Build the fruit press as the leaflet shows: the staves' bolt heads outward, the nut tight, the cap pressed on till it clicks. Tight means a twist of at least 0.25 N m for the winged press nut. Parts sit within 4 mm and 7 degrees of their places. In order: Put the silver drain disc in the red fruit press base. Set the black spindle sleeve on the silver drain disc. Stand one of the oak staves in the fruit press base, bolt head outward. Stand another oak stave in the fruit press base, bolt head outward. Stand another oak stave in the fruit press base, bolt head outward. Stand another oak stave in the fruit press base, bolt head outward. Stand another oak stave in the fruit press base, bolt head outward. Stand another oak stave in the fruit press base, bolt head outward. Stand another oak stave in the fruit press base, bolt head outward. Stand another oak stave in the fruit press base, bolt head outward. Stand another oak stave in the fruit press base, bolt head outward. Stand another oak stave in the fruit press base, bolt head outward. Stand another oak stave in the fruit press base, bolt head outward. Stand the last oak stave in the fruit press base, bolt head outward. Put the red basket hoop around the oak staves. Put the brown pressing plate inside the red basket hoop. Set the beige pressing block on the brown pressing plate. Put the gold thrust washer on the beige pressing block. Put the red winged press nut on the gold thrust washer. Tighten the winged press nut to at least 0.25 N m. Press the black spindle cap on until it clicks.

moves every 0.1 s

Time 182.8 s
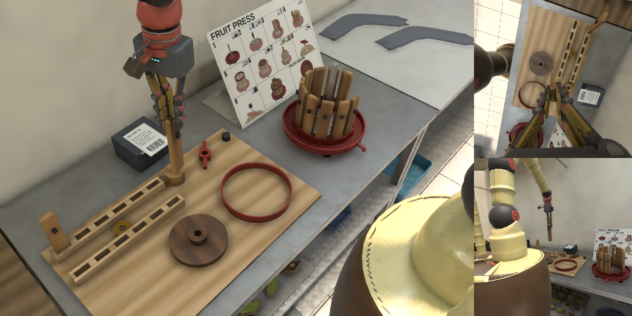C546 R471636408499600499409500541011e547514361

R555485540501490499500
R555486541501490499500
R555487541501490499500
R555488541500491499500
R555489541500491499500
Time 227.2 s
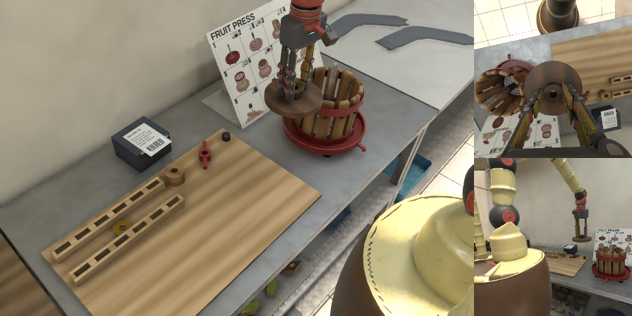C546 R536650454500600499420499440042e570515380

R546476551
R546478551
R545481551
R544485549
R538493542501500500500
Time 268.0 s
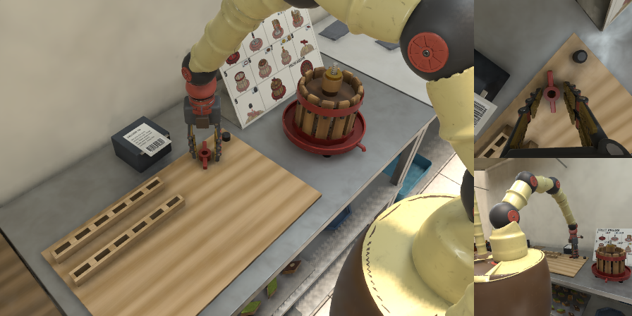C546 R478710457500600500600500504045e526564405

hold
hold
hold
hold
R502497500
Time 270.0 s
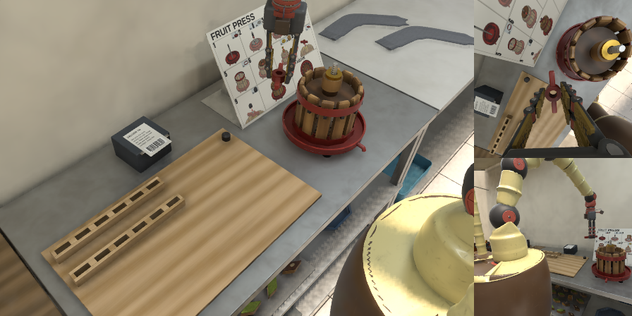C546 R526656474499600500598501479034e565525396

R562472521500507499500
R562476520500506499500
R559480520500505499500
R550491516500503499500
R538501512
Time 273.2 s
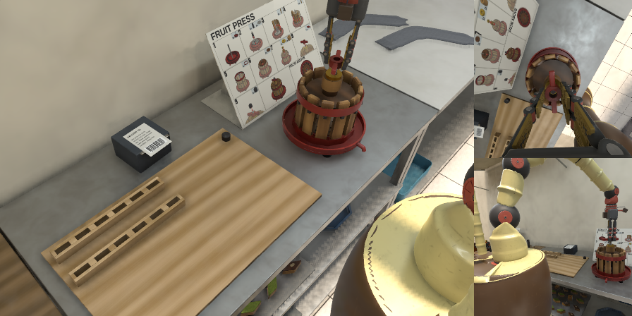C546 R565654488500600500595500468034e580526402

R500502498
R500498498
hold
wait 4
R500498498500509500500
R500499498500519500500
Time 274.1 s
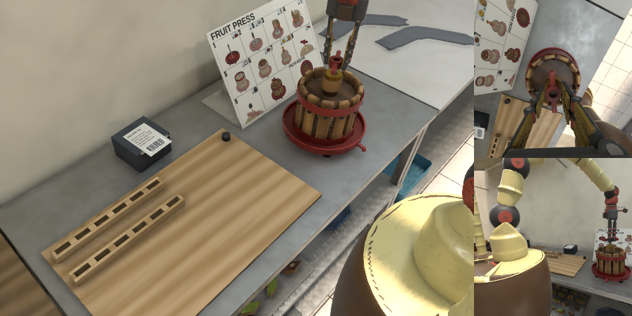C546 R565654488500600500593500464034e580526402

R501499498500534500500
R501499498500546500500
R501499498500554500500
R501499498500556500500
R501499498500556499500
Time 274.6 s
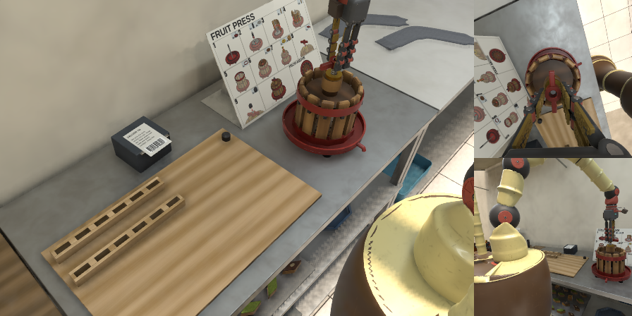C546 R565654488500600500537500407034e580526402

R501499498500557499500
R501499498500557499500
R501499498500557500500
R501499498500557500500
R501499498500557499500
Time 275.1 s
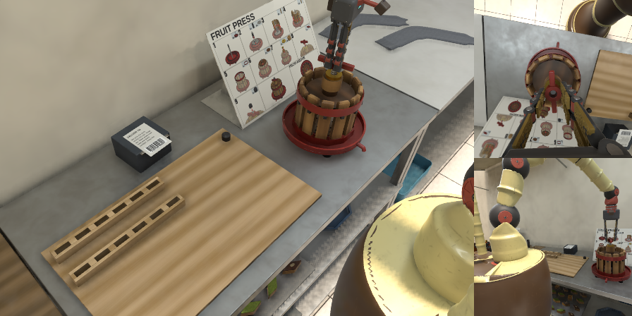C546 R565655488500600500447500415034e580526402

R501499498500556499500
R501499498500556500500
R501499498500557499500
R501499498500557499500
R501499498500557499500
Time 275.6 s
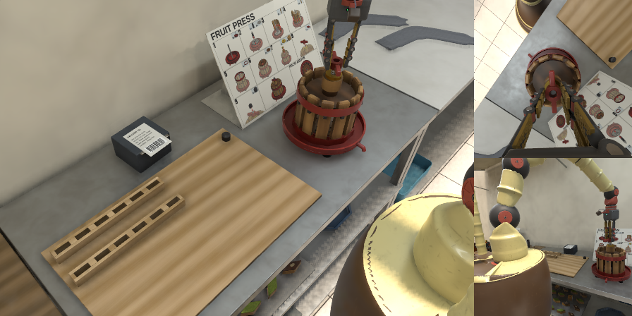C546 R565655487500600500401500513034e580526402

R501499498500557499500
R501499498499557499500
R501499498499556499500
R501499498499556499500
R501499498499557499500
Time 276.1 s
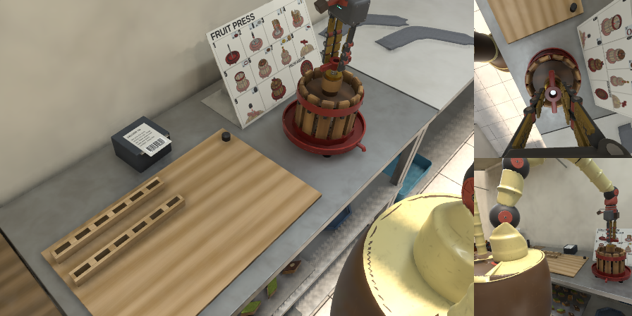C546 R565655487499600501461499592034e580526402

R501499498499557499500
R501499498499557499500
R501499498499555499500
R501499498499552500500
R501499498499540500500
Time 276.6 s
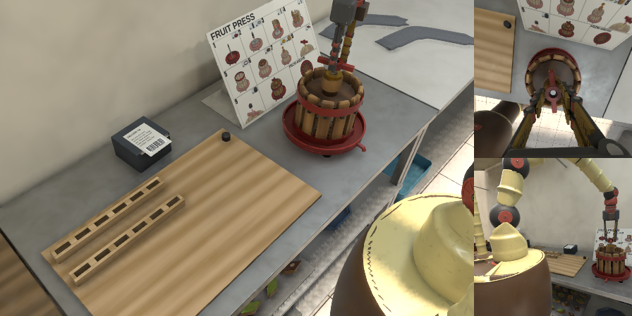C546 R565655488500600501550499587034e580526402

R501499498499526500500
R501499498499513500500
R501499498499505500500
hold
hold
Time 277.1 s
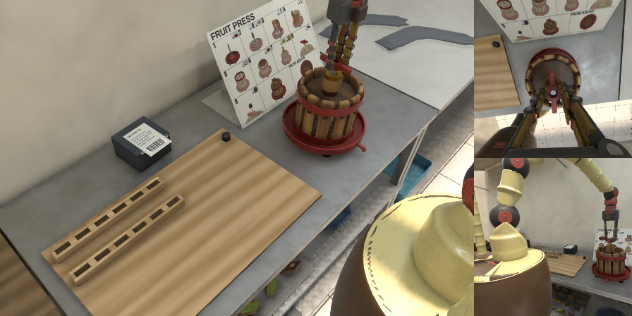C546 R565656488500600501576499565034e580526402

R500498499500500500500
hold
hold
hold
R500498499500500500500
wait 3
R500498499500500500540
R500498499500500500540
R500498499500500500540
R500498499500500500540
R500498498500500500540
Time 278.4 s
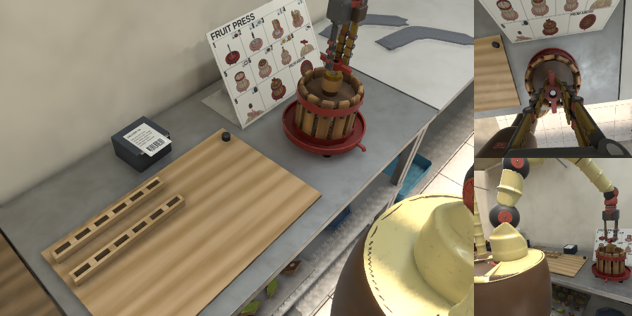C546 R565655488500600501577499564040e580526403

R500499497500500500540
R499498498500500500540
R499498498500500500532
hold
hold
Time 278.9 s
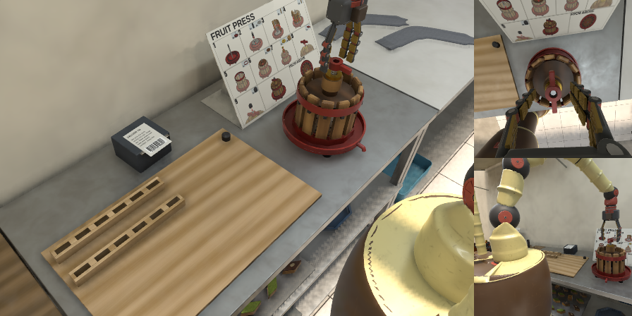C546 R565656488500600501577500564082e580526403

hold
hold
hold
R501499504500498500500
R504501513499497500500
R502502523499495500500
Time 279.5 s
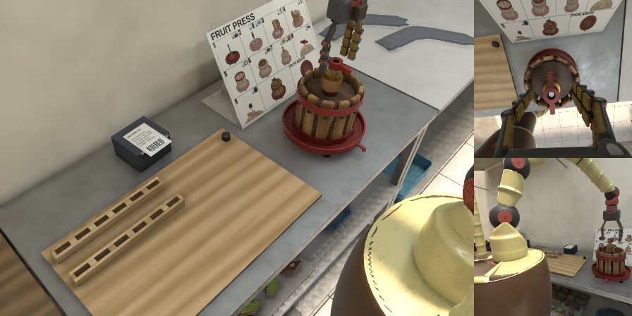C546 R565656490500600500575500566087e580528405

R498501531500493500500
R500499533501489500500
R508498530501486500500
R518498523501483500500
R524498515501481500500
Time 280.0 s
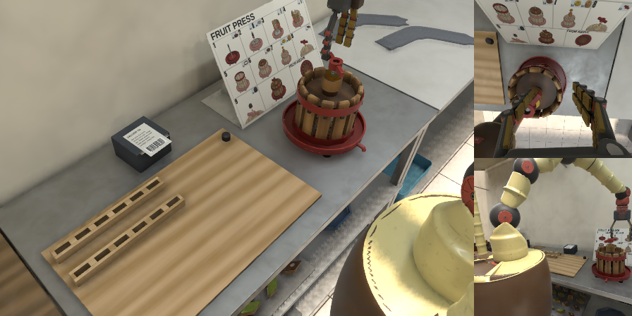C546 R568657506500600499559501581088e581537415

R525498503501478500500
R520498491501475500500
R512498480501474500500
R502499471500474500500
R490499467500474500500
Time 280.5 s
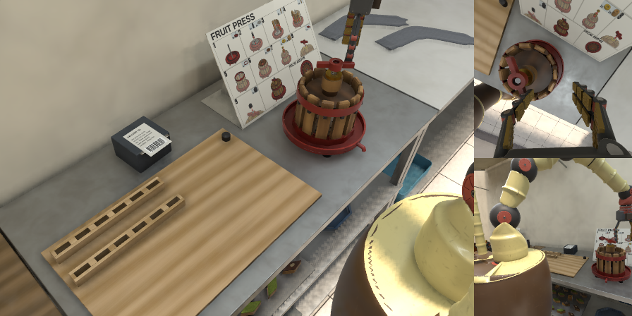C546 R577657501500600500518500598087e585533412

R478499468500474500500
R467499474500474500500
R460499481499474500500
R457499492499474500500
R457499502499474500500
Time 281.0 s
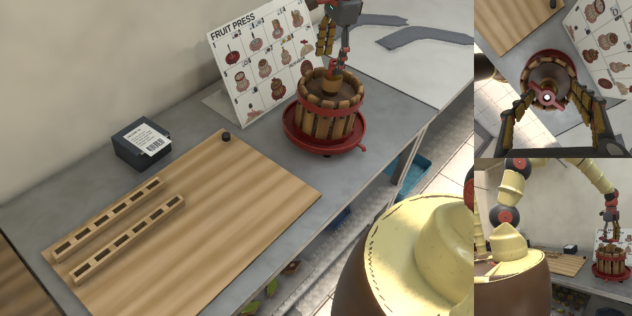C546 R560657490500600500470500595087e577529405

R463500512500474500500
R471499520500474501500
R484499524500474501500
R496499524500475501500
R509499518500475501500
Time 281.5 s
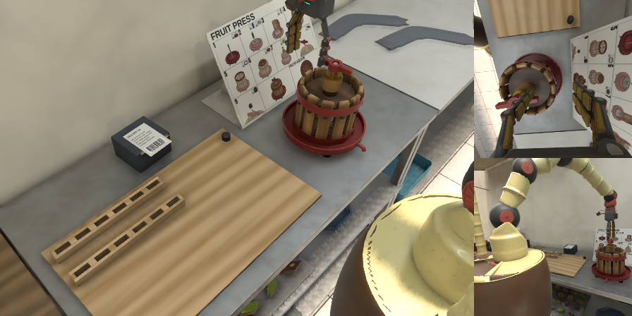C546 R547658501501600499429501570088e571536413

R519499510501474501500
R525498499501473501500
R528498486501474501500
R525498473501474500500
R519499463500474500500
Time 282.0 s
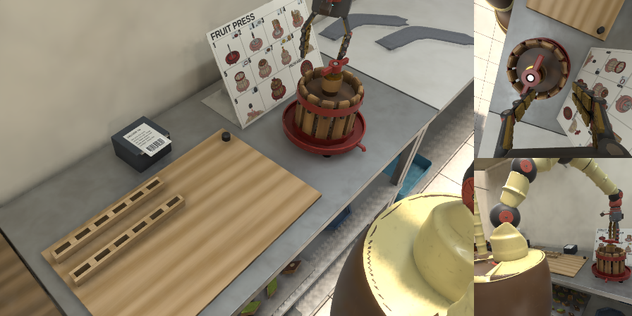C546 R558658500499600500406499534087e577533410

R509498457500474500500
R499498454500474499500
R488499456499474499500
R479499462499474499500
R474500474499474500500
